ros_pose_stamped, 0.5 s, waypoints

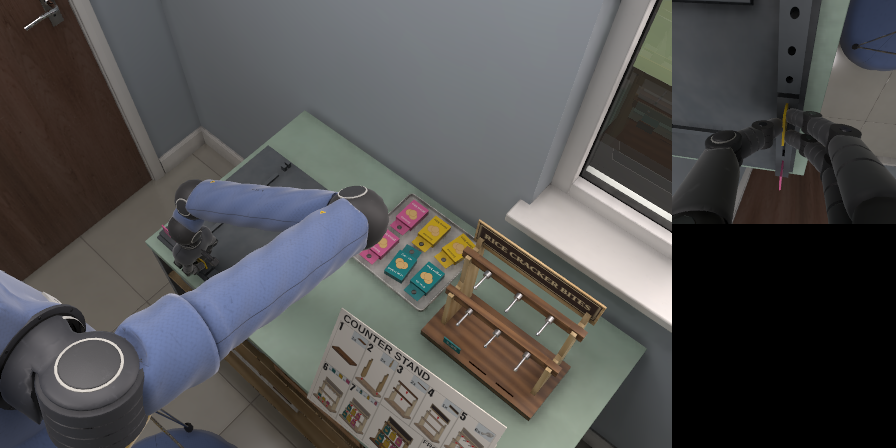R 546 134 58, 15 21 -97, -97 21 -10, 0, tips 0 -12 177, 15 11 178, -15 11 178. Base. Camera 18 -694 1620, 43 31 -85, 52 -85 -4
pose: {position: {x: 0.5462, y: 0.1342, z: 0.0584}, orientation: {x: -0.628, y: 0.768, z: 0.036, w: 0.125}}
gripper: {position: 0.0000}
thumb: {thumb_x: 0.0000, thumb_y: -0.0115, thumb_z: 0.1766}
index: {index_x: 0.0152, index_y: 0.0109, index_z: 0.1784}
middle: {middle_x: -0.0152, middle_y: 0.0109, middle_z: 0.1781}
base: {forward: 0.0000, left: 0.0000, turn_left: 0.000}

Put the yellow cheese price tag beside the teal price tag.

pose: {position: {x: 0.5472, y: 0.1324, z: 0.0940}, orientation: {x: -0.628, y: 0.768, z: 0.036, w: 0.125}}
thumb: {thumb_x: 0.0000, thumb_y: -0.0072, thumb_z: 0.1750}
index: {index_x: 0.0152, index_y: 0.0060, index_z: 0.1764}
middle: {middle_x: -0.0152, middle_y: 0.0077, middle_z: 0.1771}
